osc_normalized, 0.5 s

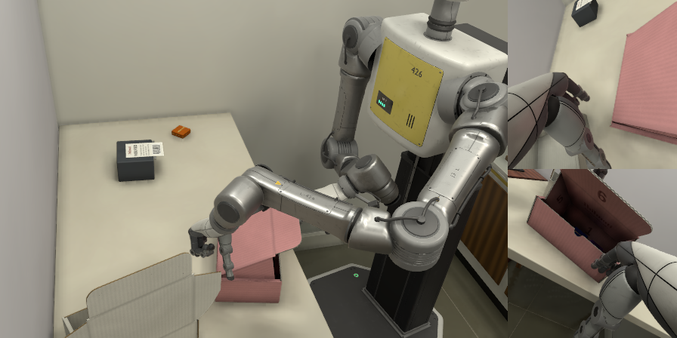R 373 30 51, 19 -7 -98, 93 -30 21, 104, tips 9 -10 133, 25 111 135, 6 113 135, -11 113 131. L 692 112 136, 0 20 -98, -29 94 19, 74, tips 9 10 133, 16 -113 134, 7 -47 80, -11 -44 71. Base. Camera 1072 908 1037, -41 -70 -58, -89 46 7

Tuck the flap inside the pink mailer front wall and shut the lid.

[0.016, 0.054, -0.021, -0.006, -0.002, -0.007, -1.00, 0.000, 0.000, 0.000, 0.000, 0.000, 0.000, 0.000, 0.000, 0.000, 0.000, 0.000, 0.000, -0.001, 0.000, 0.001, 0.000, 0.000, 0.000, -0.43, 0.000, 0.000, 0.000, 0.000, 0.000, 0.000, 0.000, 0.000, 0.000, 0.000, 0.000, 0.000, 0.000, 0.000, 0.000]
